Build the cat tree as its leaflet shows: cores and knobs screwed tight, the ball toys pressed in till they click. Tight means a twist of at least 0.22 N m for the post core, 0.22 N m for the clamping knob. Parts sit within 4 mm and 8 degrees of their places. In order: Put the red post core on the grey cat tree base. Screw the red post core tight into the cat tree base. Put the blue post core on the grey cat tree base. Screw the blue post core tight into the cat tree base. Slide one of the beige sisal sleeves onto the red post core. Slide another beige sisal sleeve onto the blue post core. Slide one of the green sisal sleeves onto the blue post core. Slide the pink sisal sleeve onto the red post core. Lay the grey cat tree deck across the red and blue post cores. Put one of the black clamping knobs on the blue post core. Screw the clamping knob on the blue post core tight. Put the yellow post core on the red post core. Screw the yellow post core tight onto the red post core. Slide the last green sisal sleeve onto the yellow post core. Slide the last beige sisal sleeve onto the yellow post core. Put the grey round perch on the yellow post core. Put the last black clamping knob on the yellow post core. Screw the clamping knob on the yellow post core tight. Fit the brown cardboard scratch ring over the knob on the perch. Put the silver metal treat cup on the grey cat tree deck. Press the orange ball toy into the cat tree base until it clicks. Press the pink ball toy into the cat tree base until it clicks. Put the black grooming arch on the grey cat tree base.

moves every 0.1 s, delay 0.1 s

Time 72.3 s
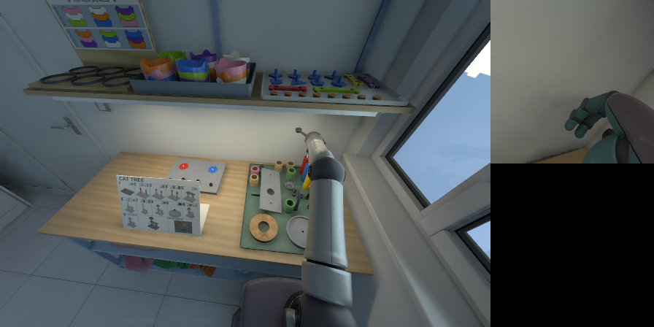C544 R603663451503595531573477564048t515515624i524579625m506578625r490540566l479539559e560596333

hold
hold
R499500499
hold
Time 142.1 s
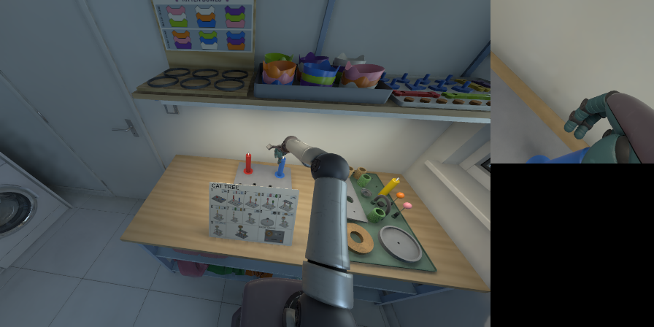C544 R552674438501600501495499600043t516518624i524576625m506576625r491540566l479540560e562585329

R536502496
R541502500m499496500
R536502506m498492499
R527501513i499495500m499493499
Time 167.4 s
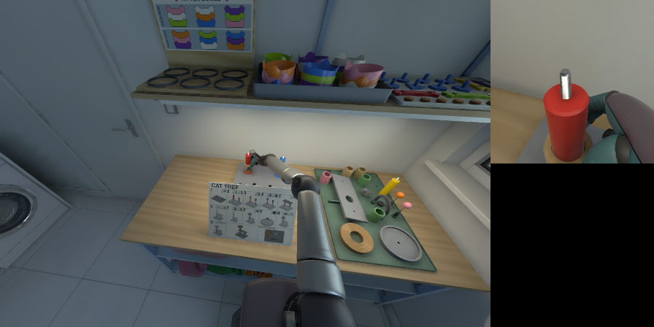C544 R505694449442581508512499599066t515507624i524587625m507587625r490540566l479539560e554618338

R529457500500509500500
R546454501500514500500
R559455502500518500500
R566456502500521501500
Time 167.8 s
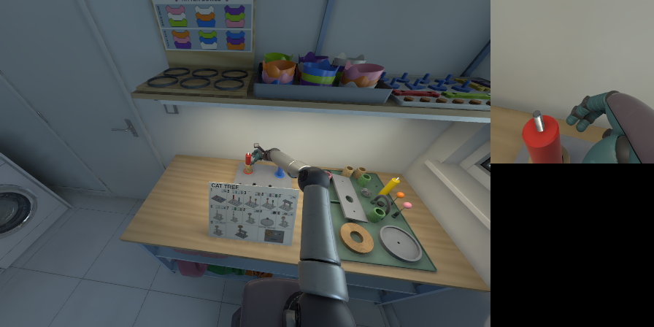C544 R516681450443581515524499597066t515507624i524587625m507587625r490540566l479539560e558603336

R570457502500522501500
R571457502500522500500
R572457502500522500500
R572457503500522500500
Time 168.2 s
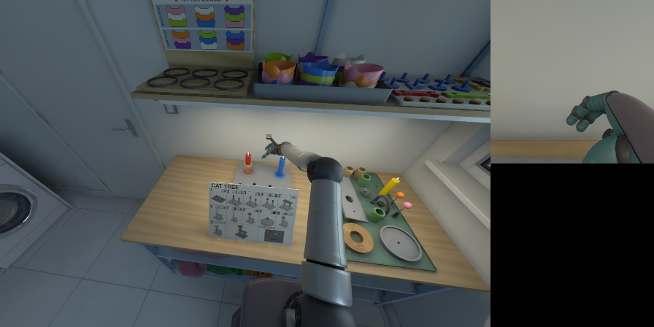C544 R538668452448581528546499589066t515507624i524587625m507587625r490540566l479539560e559590332

R572459503500523500500
R573465503500524500500
R574474503500524500500
R574494503500524500500
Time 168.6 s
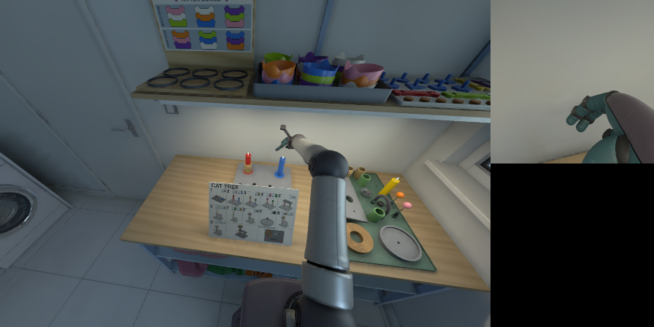C544 R558658453455581538564500577066t515507624i524587625m507587625r490540566l479539560e557583329

R570514503500522500500
R557540503500519500500
R542557502500514500500
R526567501500509500500
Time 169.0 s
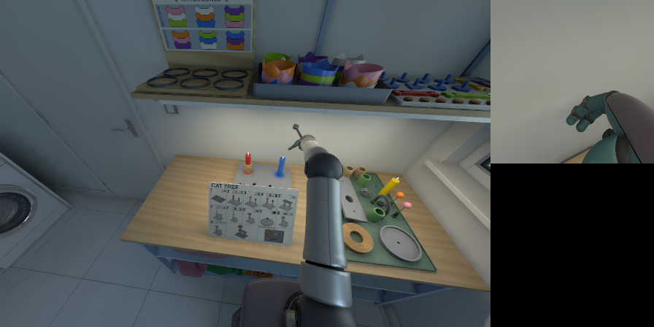C544 R580665455465580548581500558066t515507624i524587625m507587625r490540566l479539560e556591333

R514567499
R506557499
R502543498
R501526498
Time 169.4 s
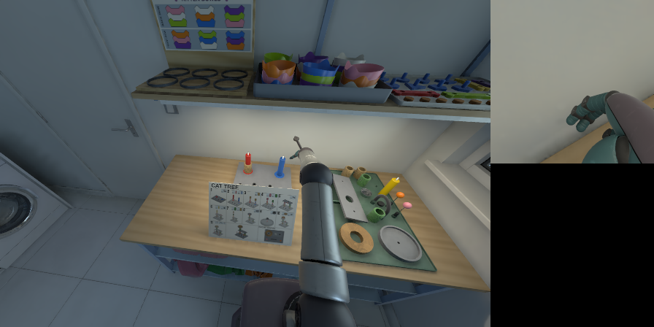C544 R584684455467581549583500555066t515507624i524587625m507587625r490540566l479539560e556604336

hold
hold
R500501499
hold
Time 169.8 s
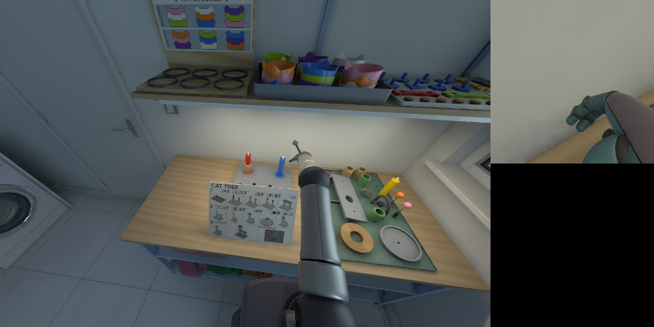C544 R584687455467581549583500555066t515507624i524587625m507587625r490540566l479539560e556606337

hold
hold
B500495500
B500487500
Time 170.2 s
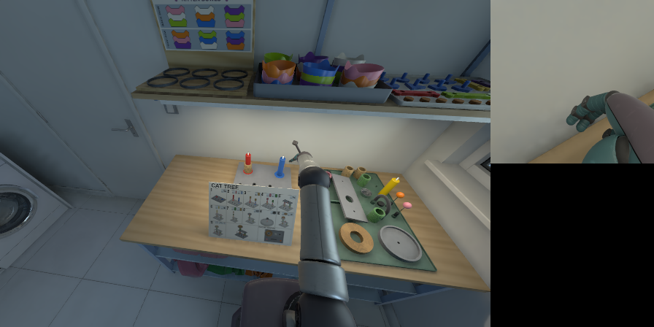C544 R584687455467581549583500555066t515507624i524587625m507587625r490540566l479539560e557607337

B499477500
B499468500
B499460500
B499452500
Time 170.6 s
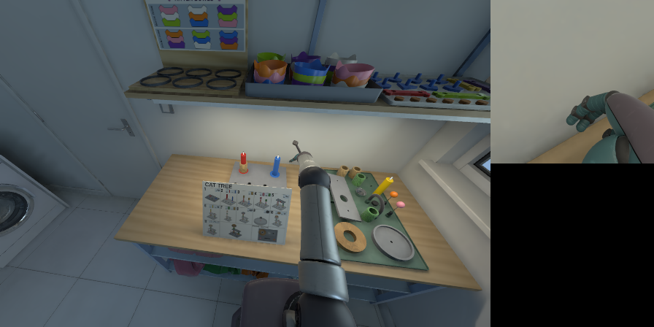C544 R584687455467581549584500555066t515507624i524587625m507587625r490540566l479539560e557607337

B499446500
B499440500
B499435500
B498431499
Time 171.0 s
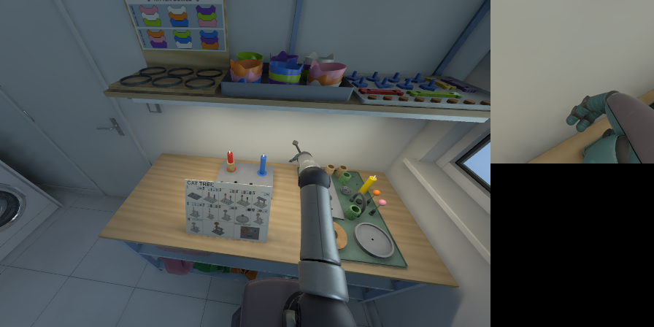C544 R584687455467581549583500555066t515507624i524587625m507587625r490540566l479539560e557607337

B498429499
B498428500
B498428500
B498429500
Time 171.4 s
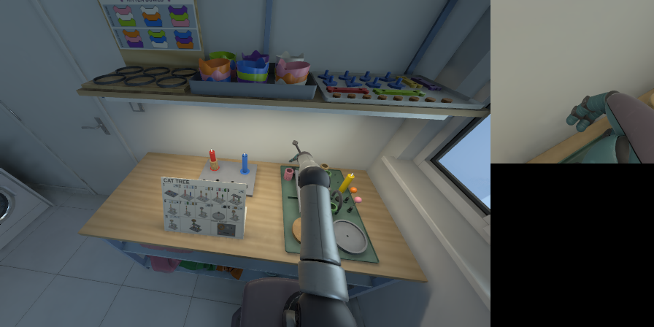C544 R584687455467581549583500555066t515507624i524587625m507587625r490540566l479539560e556607337

B498432500
B499436500
B499441500
B499447500
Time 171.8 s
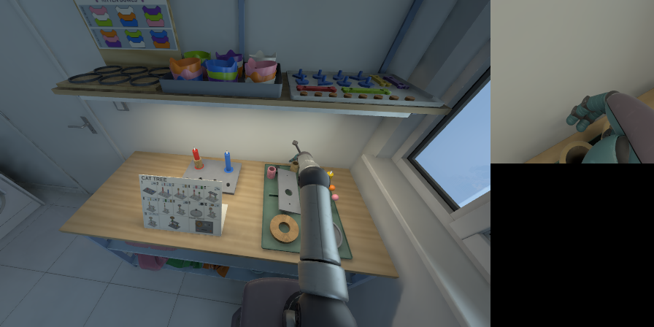C544 R584687455467580549583500555066t515507624i524587625m507587625r490540566l479539560e553607337

B499454500
B499461500
B499470500
B499479500
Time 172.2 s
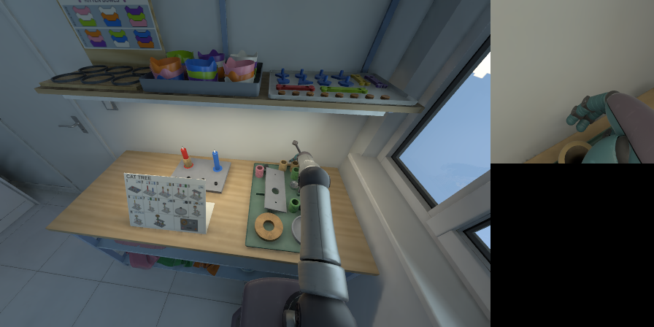C544 R583688455467580549583500555066t515507624i524587625m507587625r490540566l479539560e555607337

B500489500
hold
hold
hold
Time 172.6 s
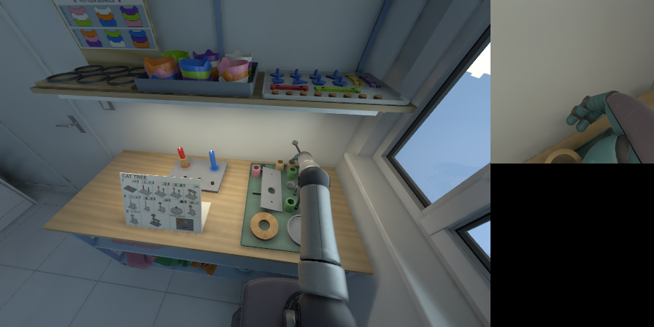C544 R584688455467581549583500555066t515507624i524587625m507587625r490540566l479539560e556607337

hold
hold
R498508498
R495516498
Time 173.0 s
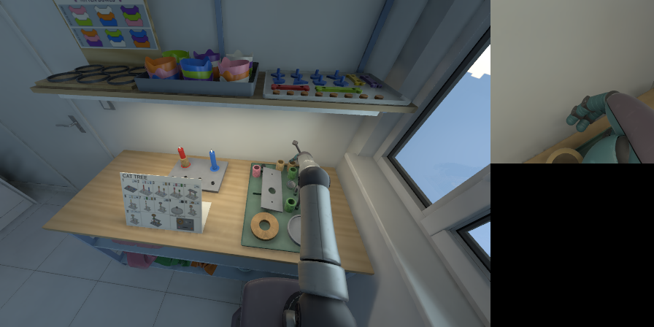C544 R584688455467581549583500555066t515507624i524587625m507587625r490540566l479539560e556607337

R495526498
R496529498500501499500
R498527498
R499521498
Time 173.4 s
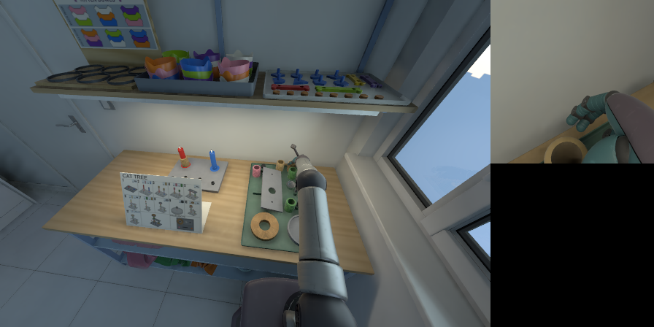C544 R582696455468581549584500555066t515507624i524587625m507587625r490540566l479539560e554613338

R500512499500500500500
hold
hold
Rt500506500i500494500m500494500
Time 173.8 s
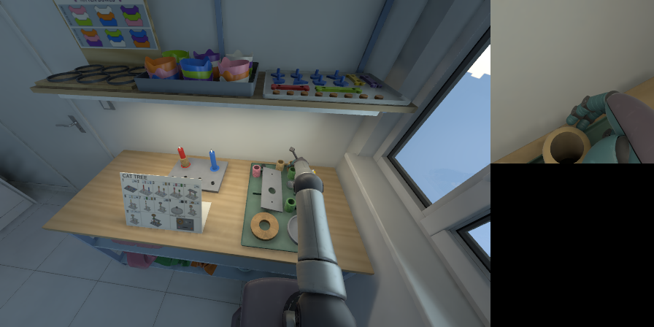C544 R582699455468581549584500555066t515507624i524587625m507587625r490540566l479539560e554616338

Rt500503500i500498500m500499500
Rt501514499i499493500m500494499r500500498l500500498
Rt500504500i500495500m500495500r499500500l500499500
Rt500504500i500495500r500500501
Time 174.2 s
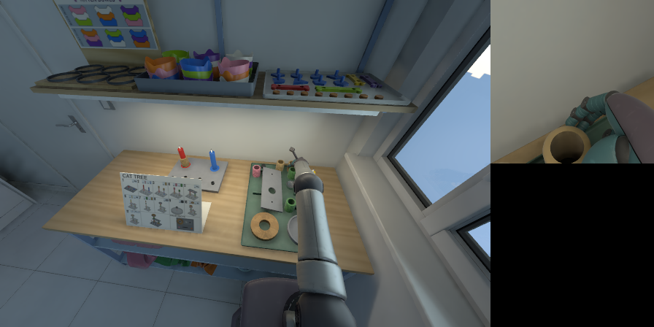C544 R582700455468581549584500555052t515515624i524581625m507582625r490540565l479539559e554616338

Rt500506500m500498500r500500501
Rt501521497i499492499m499493499r500501498l500501498
Rt503533492i498486498m499487497r500500497l501500497
Rt503533490i498484497m499485496r500500497l501500497
Rt503533490i499481496m500482495r500500497l501501497
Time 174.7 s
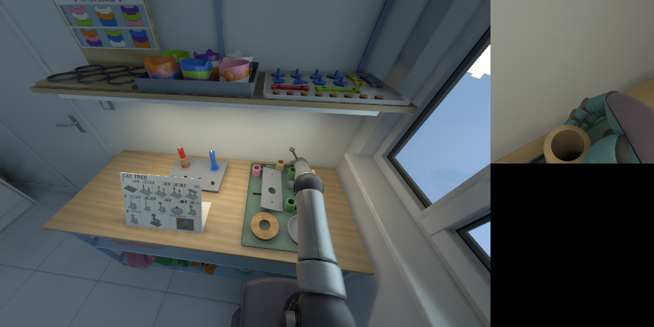C544 R582700455468581549584500555047t515519624i523580625m506581625r490540564l479539557e554616338

Rt502530492m500482496r500500497l501500497
Rt502526493i499483497m500485496r500500497l500500498
Rt502522495i499488499m500489498r500500497l500500498
Rt501516497i499492500m500493499l500500498
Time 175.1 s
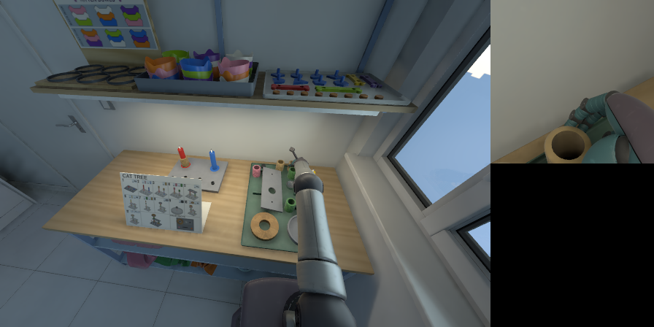C544 R582700455468581549584500555043t515520624i524577625m506578625r490540560l479539554e554616338

Rt501511498i499494499m500495499r500501497l500501498
Rt501507499i499496499m499496499l500501498
Rt501506499i500497499m500497499
Rt501508499i500496500m500496499r500502499l500501499
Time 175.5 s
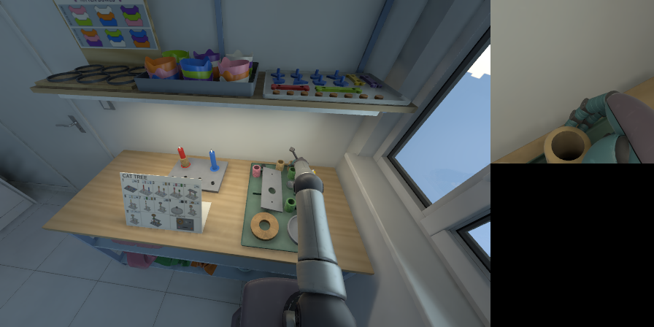C544 R582700455468581549584500555046t515518624i523578625m506579625r490541557l478541552e554616338

R499499499t501513498i500493500m500494499
Rt501519496i499490499m499491498
Rt501521496
Ri499489498m500490498r499501499
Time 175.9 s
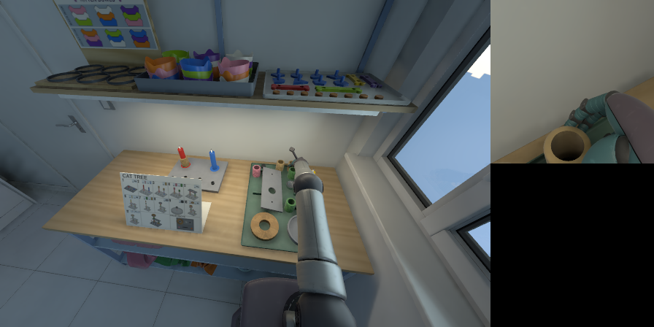C544 R582700455468581549584500555045t515518624i524578625m506579625r490542556l478541551e554616338

Rt502520496
Rt502518496i499490498m500491498
Rt502517497i499491499
R500495498t501515497i499492499m500493498
R500486498i499493499
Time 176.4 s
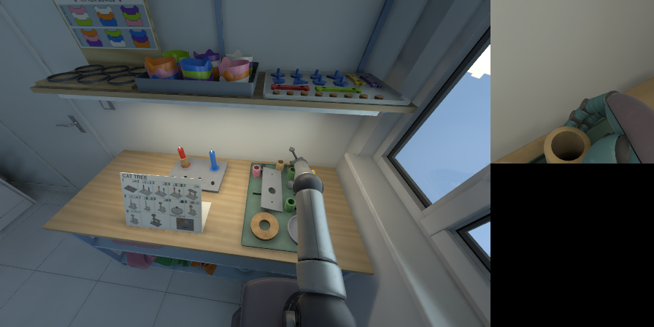C544 R582700455468581549584500555045t515518624i524577625m506578625r490543556l478541551e554616338

R500473499m500493499
R500457499
R500447499i500492499
R500442498
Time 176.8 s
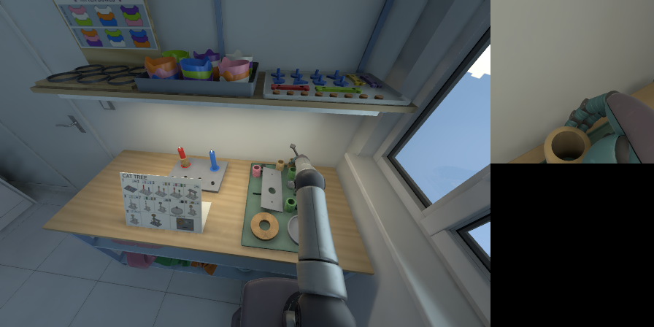C544 R582689455468581549584500555045t515518624i523578625m507579625r490543556l478541551e554607337

R500447498
R500457498
R500470499
hold
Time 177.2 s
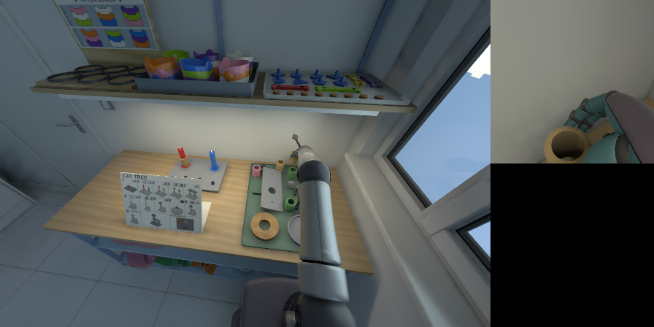C544 R582675455468581549584500555045t515518624i524578625m507579625r490543556l478541551e553597335

hold
hold
hold
hold
Rt502514497i499493499
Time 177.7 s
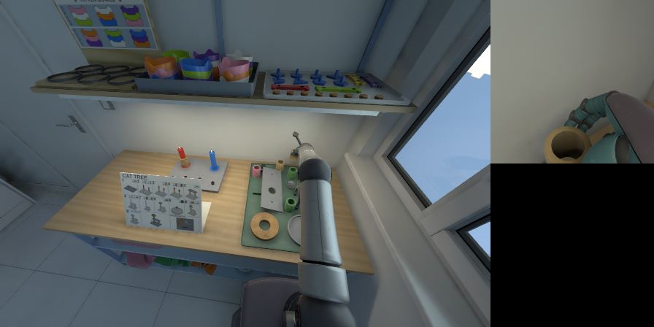C544 R582673455468581549584500555045t515518624i524578625m507579625r490543556l478541551e553596335

B500504500
B500514500
Rt501517497i499492499m500492498 B501528500
Rt501518497i499491499m500491498 B501542500
Rt501519497 B502553500
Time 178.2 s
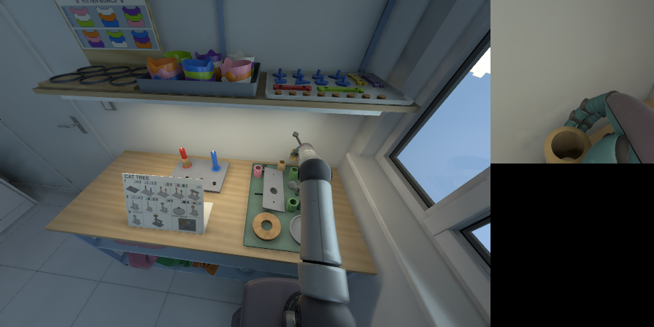C544 R581673455468581549584500555045t515518624i524578625m507578625r490543556l478541551e549596336

B502560500
Rt502517497 B502562500
Rt501516497i499492499m499492498 B501560500
Rt501514497m499493498 B501554500
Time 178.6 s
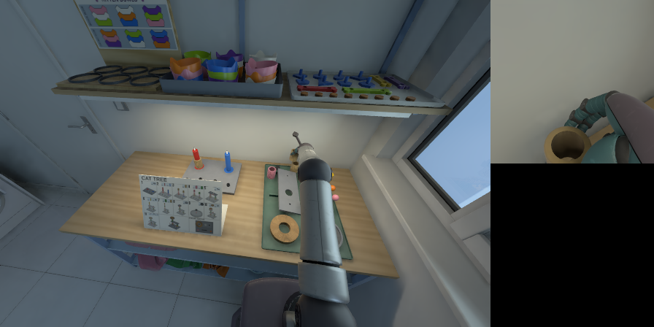C544 R582673455468581549584500555045t515519624i524578625m507578625r490543556l478541551e550596335

R502498498t501513497i499493499 B501545500
Rt501513498m500494499 B501532500
Rt501515498m500493499 B501517500
Rt501518497i500491499m500492498
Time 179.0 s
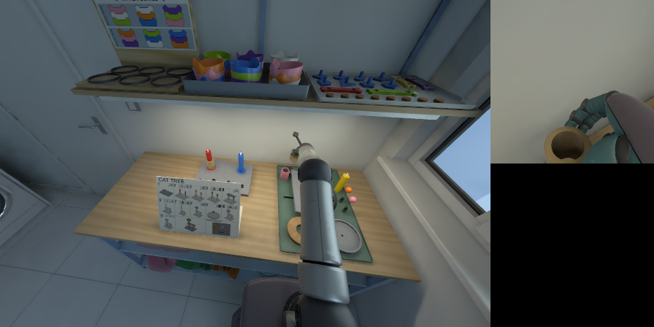C544 R583673455468581549584500555045t515518624i523578625m506578625r490543556l478541551e554596335

hold
Rt501517497
Rt501516497i499492499
Rt501515497m500493498
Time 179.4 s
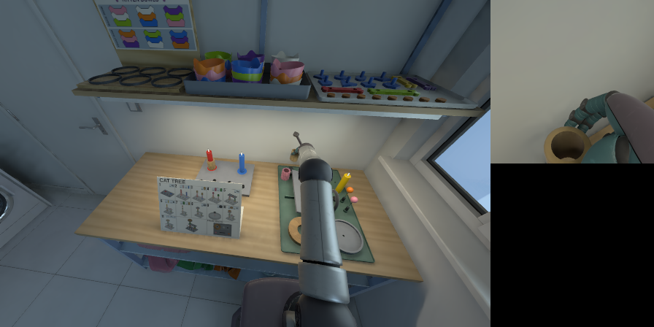C544 R582673455468581549584500555045t515518624i524577625m506578625r490543556l478541551e553596335

Ri499493499
Rt501514497
Rt501515497
hold
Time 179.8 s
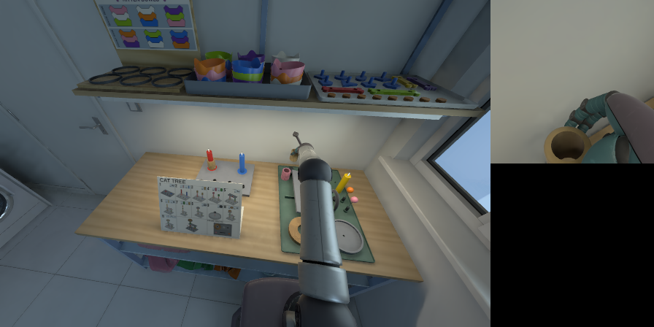C544 R582673455468581549584500555045t515518624i523577625m506578625r490543556l478541551e553596335

Rt501518497i499492499m500492498
Ri499491499
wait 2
R490495498500497500500
R479491497500494500500t501516497i500492499
R461483496500489500500t501515497m500493498
R447478495500485500500i499493499
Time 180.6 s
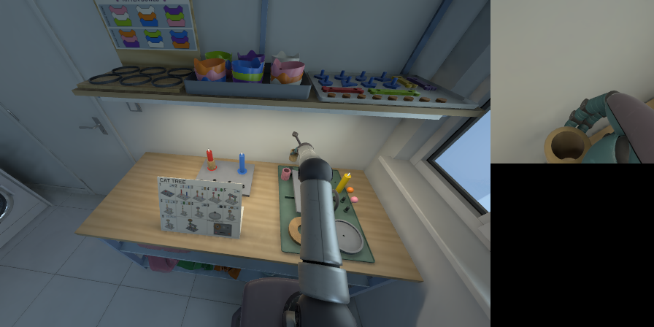C544 R578672455466581548582500558045t515518624i524577625m506578625r490543556l478541551e553593334

R435473494500481500500t501514498m500493499
R428471494500479500500
R424470494501477500500t501515497
R423469494501477501500
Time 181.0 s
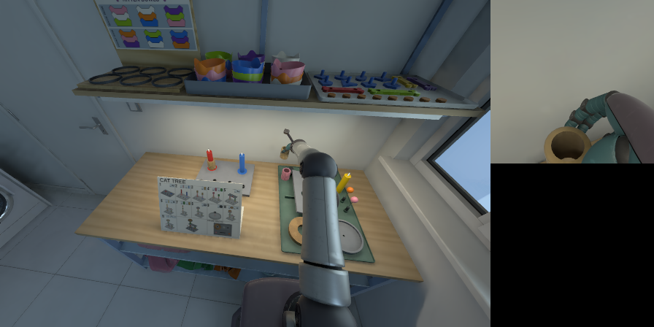C544 R559664453458581541569500572045t515518624i523577625m506578625r490543556l478541551e552585331

R423469494500477501500
R423468494500477501500
R423468494500477500500
R423468494501477500500
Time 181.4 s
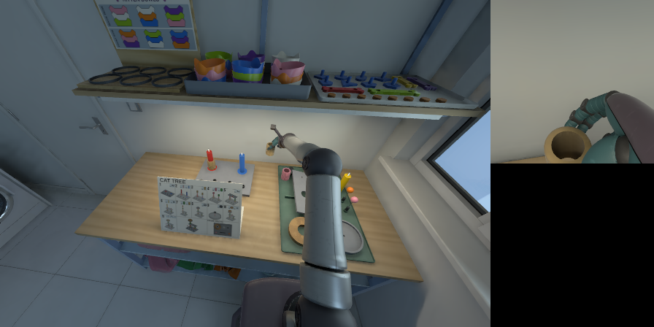C544 R534655451449581529549500587045t515518624i523578625m506578625r490543556l478541551e552581329

R423469494501477500500
R423471494501478501500
R428480494500479501500
R435491494500481501500
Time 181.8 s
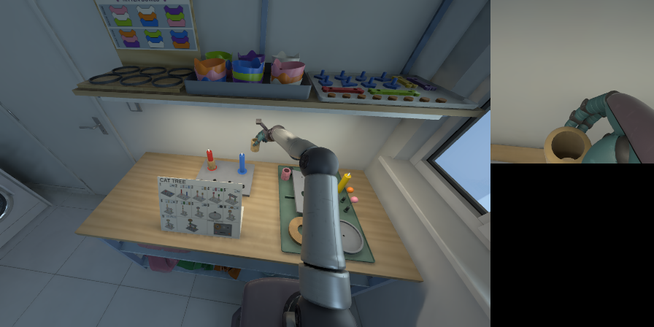C544 R513647450444581518530499595045t515518624i523578625m506578625r490543556l478541551e549581330

R454505495500486501500
R473515496
R490515498
Rt500516497i500492499m500492498
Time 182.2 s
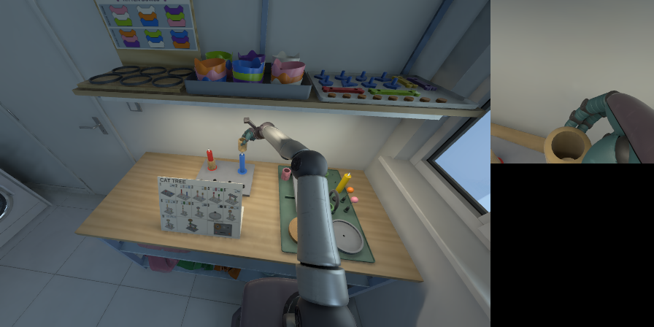C544 R495647448441581508513500599045t515518624i523578625m506578625r490543556l478541551e545587333

hold
hold
hold
Rt502514498m500493498
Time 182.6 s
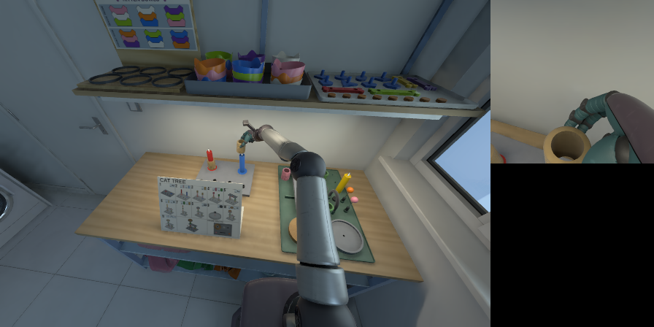C544 R494649448441580508512500599045t514518624i524578625m506578625r490543556l478541551e545588333

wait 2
R502499498
hold
Rt501514498i499493499m500495499
hold
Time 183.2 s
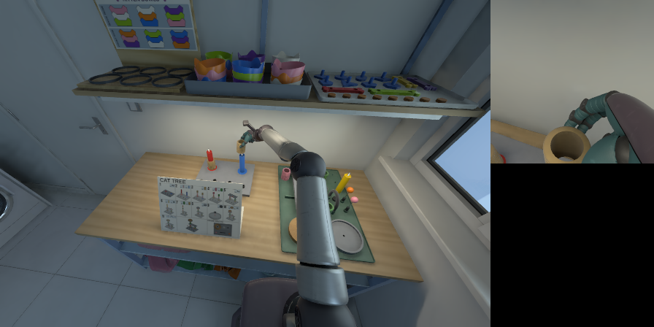C544 R495649448441580508512500599045t515518624i524577625m506577625r490543556l478541551e546588333

hold
R502504498501500497500
R503509498502500495500
R503515498
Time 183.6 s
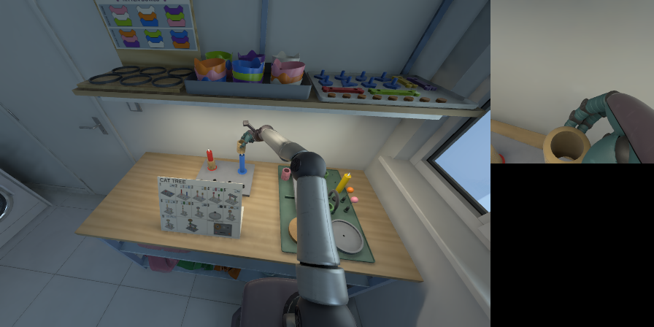C544 R495650448443581508512499599045t515518624i524577625m506578625r490543556l478541551e545587333

R502518498
R501519499501500499500
R501517499
R501511499
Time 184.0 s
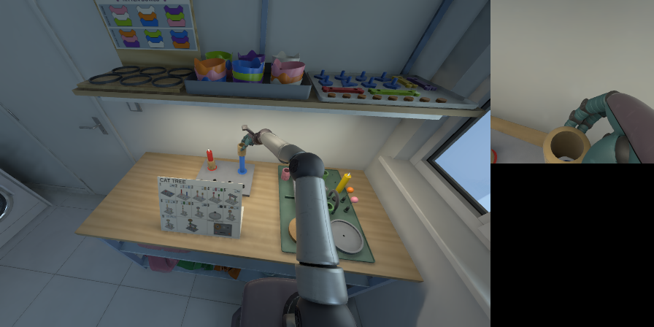C544 R495656448445583509512497599045t515518624i524577625m506578625r490543556l478541551e545589334

hold
hold
R501505498t499515497i499492499m500493498
Ri499491499
